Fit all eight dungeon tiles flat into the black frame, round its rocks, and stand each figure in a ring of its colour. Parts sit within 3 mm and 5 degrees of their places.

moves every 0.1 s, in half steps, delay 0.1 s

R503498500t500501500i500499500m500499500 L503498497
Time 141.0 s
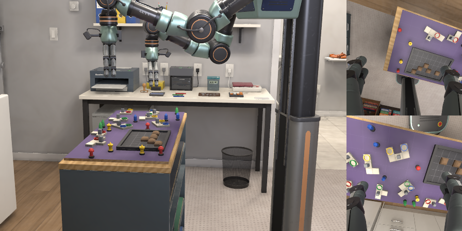C513 R476564714500600500516500401126t500425646i512574647m488574647e550532730 L447541610500600500484500599126t500575645i512426647m488426647e524504610

R501500502500506500500t500509500i500491500m500491500 L510502484
R502502506500516500500t500512500i500488500m500488500 L521508460
R501504510500528500500t500511500i500489500m500489500 L540522425
R502506514500538500500t500508499i500490499m500490499 L564538388
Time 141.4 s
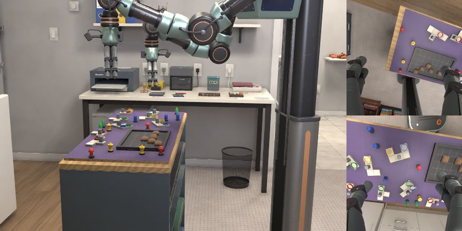C513 R476565715500600500508500400111t500435646i512563647m488563647e550532731 L449543605500600500484500599126t500575645i512426647m488426647e525506609

R500510518498548501500t500506500i500489500m500489500 L585554372
R499512523498558501500t500506500i500489500m500489500 L597566374
R498518525498566501500t500506500i500488500m500488500 L606572393
R498522528498568501500t500507500i500489500m500489500 L612576415
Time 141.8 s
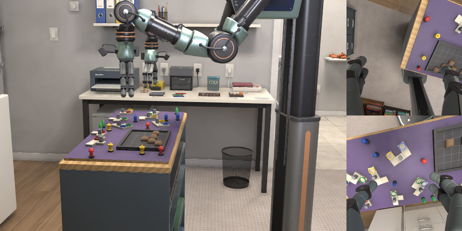C513 R475567719500600499472499404091t500443646i512551647m488551647e550531736 L466555580500600500484500599126t500575645i512426647m488426647e538520594

R498526531498568501500t500508500i500489500m500489500 L619576435
R498530531498570501500t500508500i500488500m500488500 L629578450
R498530528498570501500t500509500i500488500m500488500 L637574470
R498530528498570501500t500509500i500488500m500488500 L645574487
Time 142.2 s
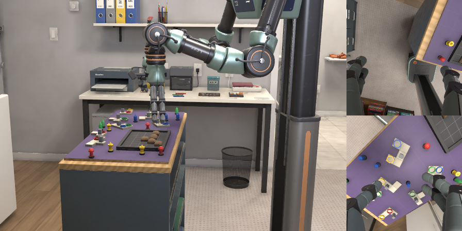C513 R475573725499600498430498429068t500452646i512537647m488537647e552529742 L491571567500600500484500599126t500575645i512426647m488426647e563531580

R498530531500570503500t500509500i500488500m500488500 L650564507
R498532531500570503500t500511500i500489500m500489500 L653550523
R497532530500572503500t500512500i500494500m500494500 L636536530
R497532530500572503500t500512500i500496500m500496500 L602528528
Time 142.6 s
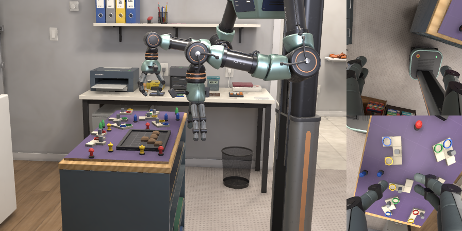C513 R474580731497600499404497471043t500464646i512524647m488524647e554528746 L521583569500600500484500599126t500575645i512426647m488426647e596532574

R497532530500570503500t500512500 L556518518
R495532528500570503500t500506498i500493498m500493498 L522508507
R495532528500570503500t500504500i500499500m500499500
R495532528501570502500t500502500
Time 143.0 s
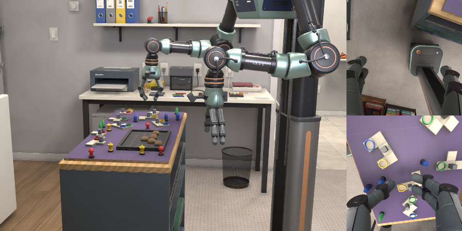C513 R473587737495600501402495520026t500476645i512519646m488519646e554527748 L531586572500600500484500599126t500575645i512426647m488426647e610529575

R498530528501570502500
R498528528503570503500
R498524528503570503500
R498524528501572502500
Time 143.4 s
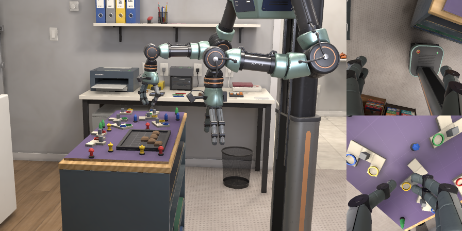C513 R472593743496600505424494564026t500477646i512520647m488520647e553527748 L531586572500600500484500599126t500575645i512426647m488426647e610529575

R495520528501570502500
R495516528501568502500
R497512524501560502500
R499510523501554502500
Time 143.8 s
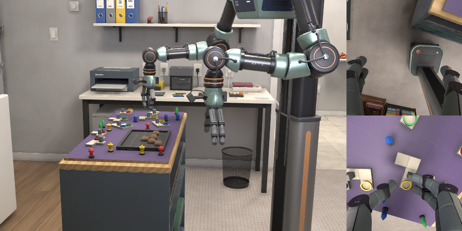C513 R471598749498600507463493593026t500477646i512521647m488520647e551526748 L531586572500600500484500599126t500575645i512426647m488426647e610529575

R499512517501542502500
R501512513503532500500
R501510507503520500500
hold
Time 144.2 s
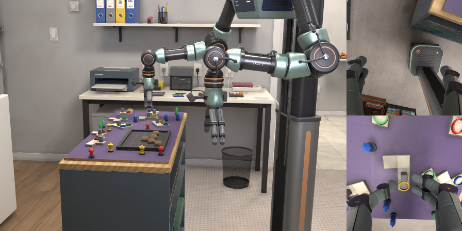C513 R470600753500600509490491599026t500478646i512521647m488520647e549526748 L531586572500600500484500599126t500575645i512426647m488426647e610529575

hold
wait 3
L503498500
R504496499
hold
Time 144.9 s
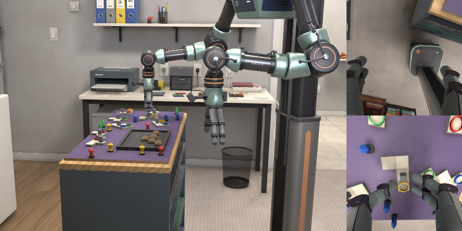C513 R470601753500600509492491599026t500478646i512521647m488520647e548526748 L531586572500600500484500599126t500575645i512426647m488426647e610529575

L504498499
hold
hold
R500516500498500501500t500505500i500495500m500495500
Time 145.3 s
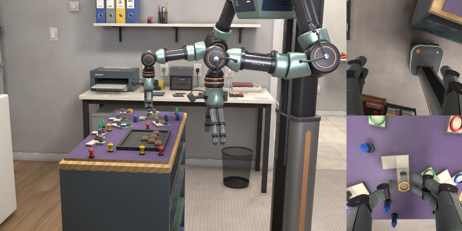C513 R471601753500600509492491599026t500478646i512521647m488520647e549526748 L531586572500600500484500599126t500575645i512426647m488426647e611529574

R497532500
R499532498498502501500t500505500i500494500m500494500
R500522500t500505500i500494500m500494500
Rt500505500i500494500m500494500
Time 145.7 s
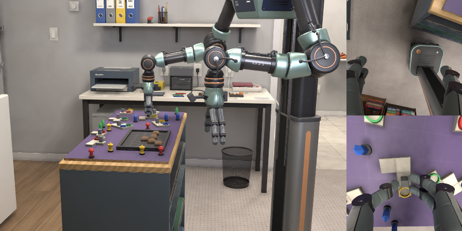C513 R470606753499600508493492599016t500483646i512515647m488515647e547526746 L531586572500600500484500599126t500575645i512426647m488426647e611529574

R503504500t500505500i500494500m500494500
Rt500501500i500499500m500499500
R502498499t500504498i500497498m500497498
R502492499t500505498i500496498m500496498
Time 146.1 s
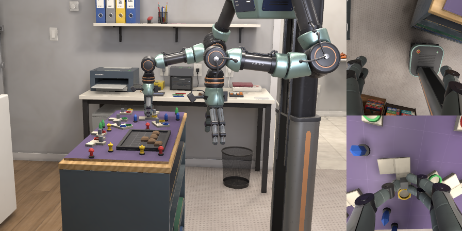C513 R470607753499600508493492599010t500485646i512512647m488512647e547527745 L531586572500600500484500599126t500575645i512426647m488426647e611529574

R502484499t500505498
R503464500t500506498i500495499m500495499
R504448502
R501440502
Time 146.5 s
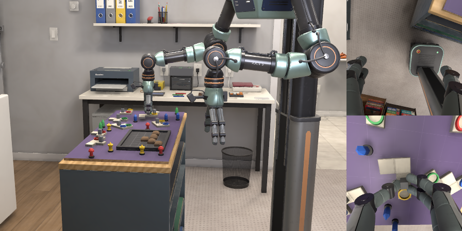C513 R470603753499600508493492599008t500486646i512511647m488512647e548526747 L531586572500600500484500599126t500575645i512426647m488426647e611529574

R503444500
R502462499
hold
hold
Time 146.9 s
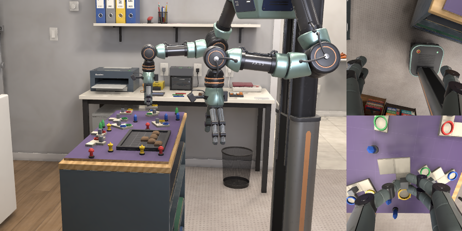C513 R470594753499600508493492599008t500486646i512511647m488511647e550525751 L531586572500600500484500599126t500575645i512426647m488426647e611529574

hold
R503498500 B500500501
B500498509
B499493523
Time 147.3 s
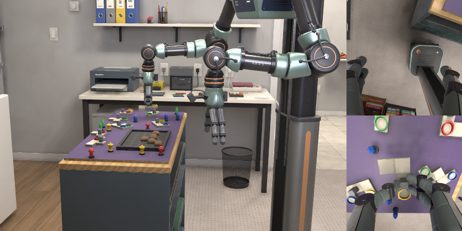C513 R470594752499600508493492599008t500486646i512511647m488511647e549525751 L531586572500600500484500599126t500575645i512426647m488426647e611529574

B498488540
B498484554
B498482566
B498480571
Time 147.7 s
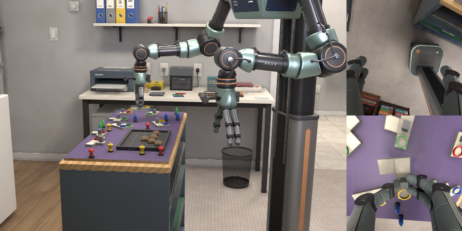C513 R459594741498600508481492598008t500486646i512511647m488511647e540524750 L542586570500600500472500596126t500575645i512426647m488426647e619529581

B498480573
B498481568
B498483562
B498487547
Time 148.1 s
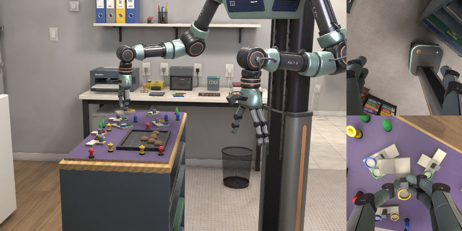C513 R444594721496600507461492592008t500486646i512511647m488511647e522524745 L560586570500600500453500588126t500575645i512426647m488426647e633529595

B499491533
B499496515
hold
hold
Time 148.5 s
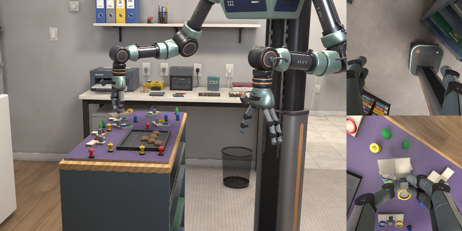C513 R440594712496600507454492589008t500486646i512511647m488511647e513525742 L567586571500600500446500584126t500575645i512426647m488426647e640529604

hold
hold
hold
R510492484500488500500
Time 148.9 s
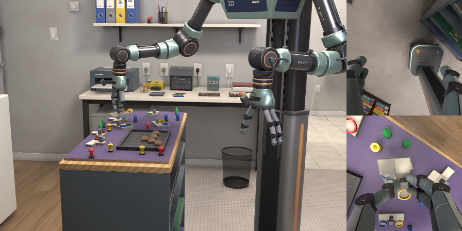C513 R440594712496600507454492589008t500486646i512511647m488511647e514524742 L567586570500600500447500585126t500575645i512426647m488426647e640529604

R519488462500474500500
R534488427498454501500
R548494400498436501500
R557496380498426501500
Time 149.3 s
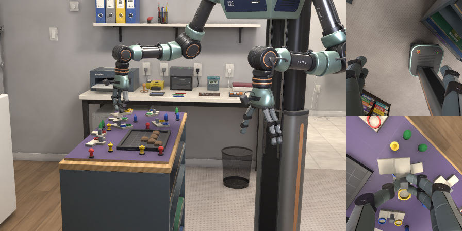C513 R444592702494600505435492576008t500486646i512511647m488511647e516527739 L567586570500600500447500585126t500575645i512426647m488426647e640529604

R557500380501424502500
R554514383500424500500
R550530390500428500500
R539542415498444501500
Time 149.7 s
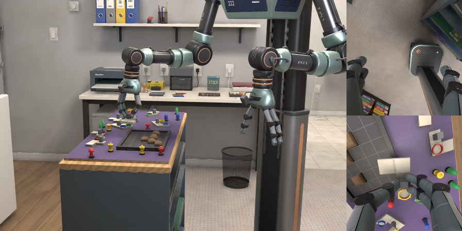C513 R455594677492600501405492531008t500486646i512511647m488511647e527534720 L567586570500600500447500585126t500575645i512426647m488426647e639529604

R526542445498462501500
R514528474497480500500
hold
hold
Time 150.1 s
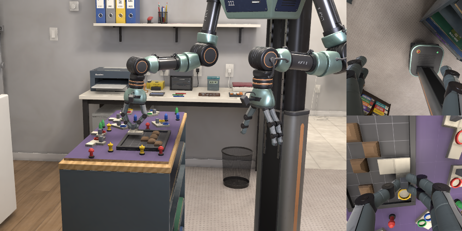C513 R460601666491600499401492508008t500486646i512511647m488511647e532535709 L567586570500600500447500585126t500575645i512426647m488426647e640529604

R501498504
hold
hold
R501504502501500502500
R501508502
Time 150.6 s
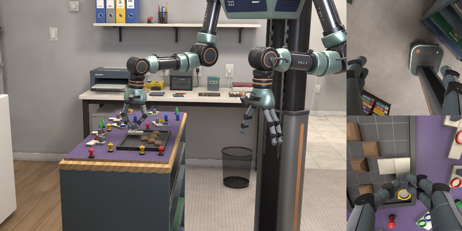C513 R460601667491600498401492508008t500486646i512511647m488511647e532535710 L567586570500600500447500585126t500575645i512426647m488426647e640529604

R501512502
R500512503
R498510501
R497508500
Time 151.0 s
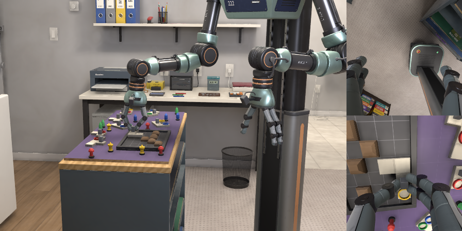C513 R460604667491600499401491508008t500486646i512511647m488511647e532535709 L567586570500600500447500585126t500575645i512426647m488426647e640529604

R497506500
R500506500
R501502502
hold
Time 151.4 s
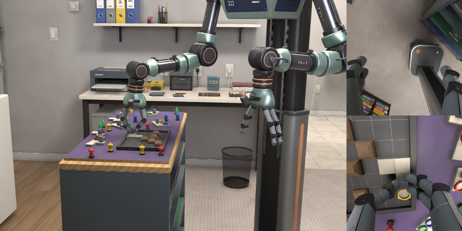C513 R459606667491600499401491508008t500486646i512511647m488511647e531534709 L567586570500600500447500585126t500575645i512426647m488426647e640529604

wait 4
R500500503
hold
hold
Rt500504498i500496498m500497498
Rt500501500i500499500m500499500
Rt500499500i500501500m500501500
Rt500498500i500503500m500502500
Rt500497500i500504500m500504500
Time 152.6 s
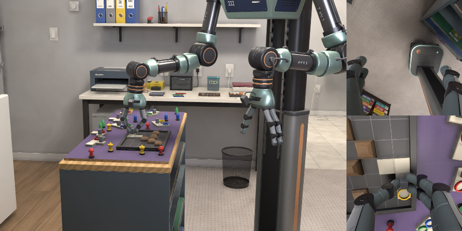C513 R459606667491600499401491508010t500485646i512512647m488512647e531534709 L567586570500600500447500585126t500575645i512426647m488426647e640529604

Rt500496500i500505500m500505500
Rt500493500i500508500m500509500
Rt500496500m500507500
Rm500504500
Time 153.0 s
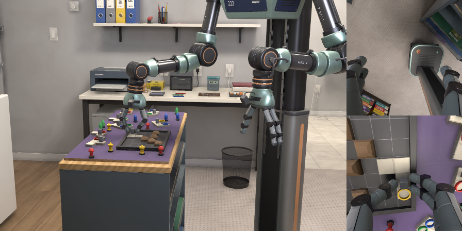C513 R459606667491600499401491508022t500479646i512518647m488519647e531535709 L567586570500600500447500585126t500575645i512426647m488426647e639529604

hold
R501496502
R501492502
R501486502
R501472504500502500500
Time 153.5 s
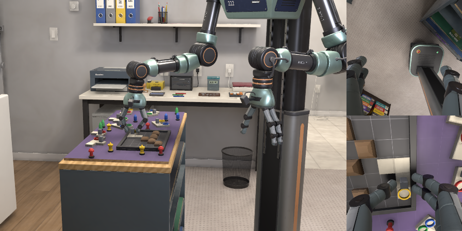C513 R459605667491600499401491508026t500478646i512521647m488521647e531535709 L567586570500600500447500585126t500575645i512426647m488426647e640529604

R499462514500506500500
R491466545500518500500
R484480578500530500500
R479494609500540500500
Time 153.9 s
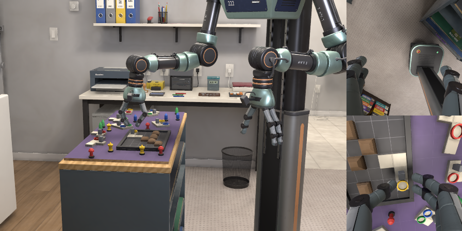C513 R459599670491600499401491514026t500478646i512521647m488521647e531535713 L567586570500600500447500585126t500575645i512426647m488426647e640529604

R473498627500548500500
R471500637500552500500
R472498634500552500500
R473500633500552500500
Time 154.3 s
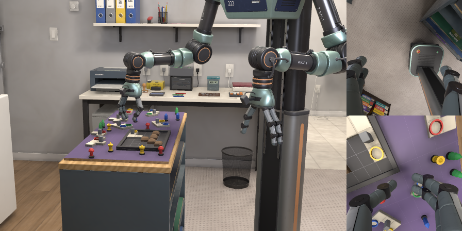C513 R453599695491600503411491545026t500478646i512521647m488521647e527532733 L567586570500600500447500585126t500575645i512426647m488426647e640529604

R473500633500552500500
R474500634502552499500
R474498634502552499500
R471498637500552500500
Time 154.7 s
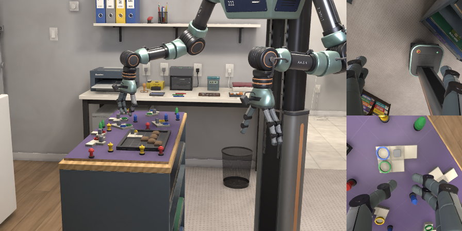C513 R448599722493600506433491574026t500478646i512521647m488521647e521522754 L567586570500600500447500585126t500575645i512426647m488426647e639529604

R473498636500552500500
R473498633500552500500
R474500634500552500500
R475504629500550500500
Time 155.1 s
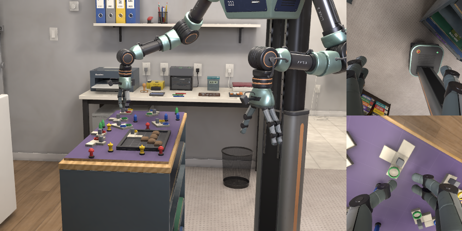C513 R442599750496600508465492593026t500478646i512521647m488521647e514510766 L567586570500600500447500585126t500575645i512426647m488426647e639529604

R477508622500548500500
R481508594500536500500
R489506560502522499500
R497502530503512500500
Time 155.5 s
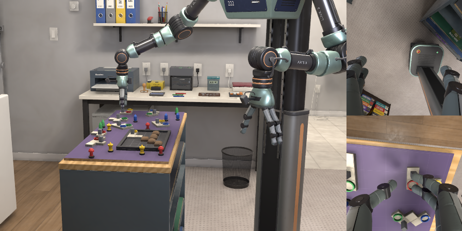C513 R437601774500600507496493600026t500478646i512521647m488521647e507506765 L567586570500600500447500585126t500575645i512426647m488426647e639529604

hold
hold
hold
hold
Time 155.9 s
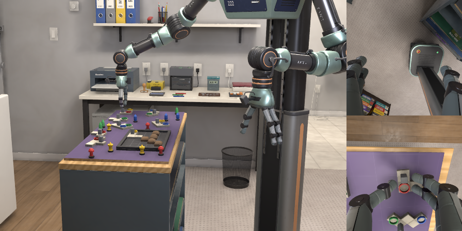C513 R436601778500600508502492600026t500478646i512521647m488521647e506506764 L567586570500600500447500585126t500575645i512426647m488426647e639529604

hold
hold
R503498497
R503496497
R503496497
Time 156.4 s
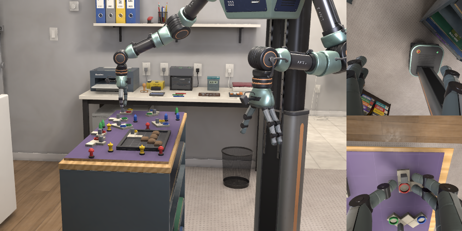C513 R436602778500600509502491600026t500478646i512521647m488521647e506506764 L567586570500600500447500585126t500575645i512426647m488426647e639529604

hold
hold
R501512502t500506500i500493500m500494500
R503526503
R503528500t500506499i500493499m500494499
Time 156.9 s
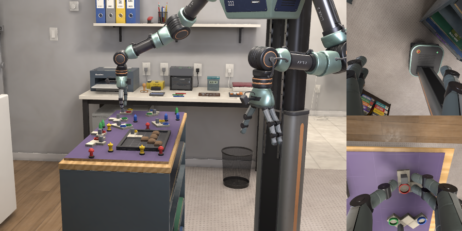C513 R436603778500600509502491600021t500481646i512519647m488519647e505506763 L567586570500600500447500585126t500575645i512426647m488426647e639529604

R503518500t500506499i500493499m500493499
R502510499t500505500i500494500m500494500
R503504500t500504500i500495500m500495500
Rt500501499i500499499m500499499
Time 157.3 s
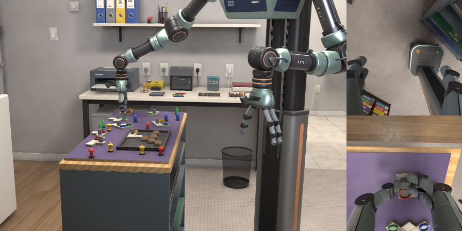C513 R436607778500600509502491600009t500486646i512512647m488513647e503509759 L567586570500600500447500585126t500575645i512426647m488426647e639529604

Rt500504498i500497498m500496498
R503494500t500506497i500496497
R503484500i500495498m500495498
R503470500t500506498
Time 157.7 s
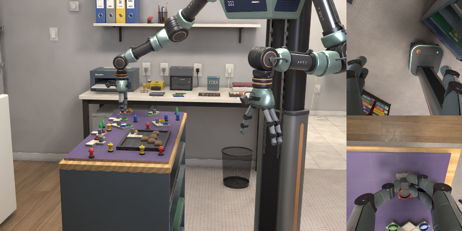C513 R436607778500600509502491600008t500487645i512512646m488513647e503509759 L567586570500600500447500585126t500575645i512426647m488426647e639529604

R503458500
R503452500
R503456500
R503472500
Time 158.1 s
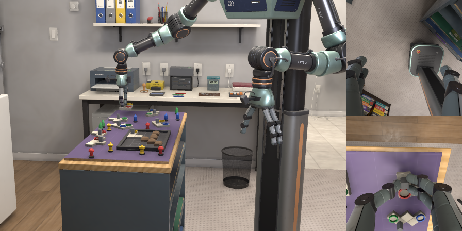C513 R436599778500600509502491600008t500487645i512512646m488513647e506505765 L567586570500600500447500585126t500575645i512426647m488426647e639529604

hold
hold
hold
R504488483500486500500
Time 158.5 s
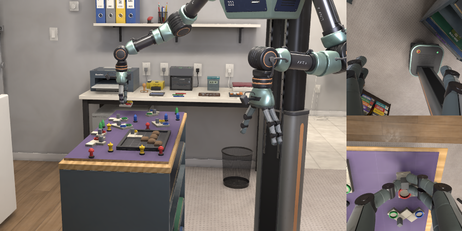C513 R436597778500600509502491600008t500487645i512512646m488513647e507503768 L567586570500600500447500585126t500575645i512426647m488426647e639529604

R508478464500468500500
R514482437500440500500
R517490413500418500500
R519496395499402498500
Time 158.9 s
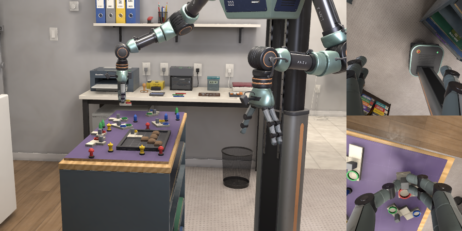C513 R437594770498600508473491596008t500487645i512512646m488513647e510501771 L567586570500600500447500585126t500575645i512426647m488426647e639529604

R521496391499398498500
R520498392500400500500
R520498392500398500500
R519498395500400500500
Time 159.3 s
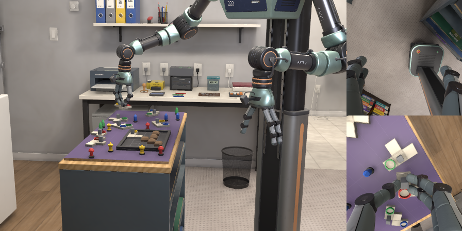C513 R441594747493600505416491554008t500487645i512512646m488513647e514506770 L567586570500600500447500585126t500575645i512426647m488426647e639529604

R518496393500398500500
R518496393500398500500
R518498393500398500500
R518498391501396502500
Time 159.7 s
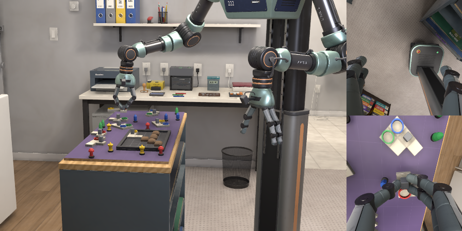C513 R444594725491600500401491485008t500487645i512512646m488513647e517515762 L567586570500600500447500585126t500575645i512426647m488426647e639529604

R517498395501398502500
R518496393501398502500
R518496393501398502500
R520496392501396502500
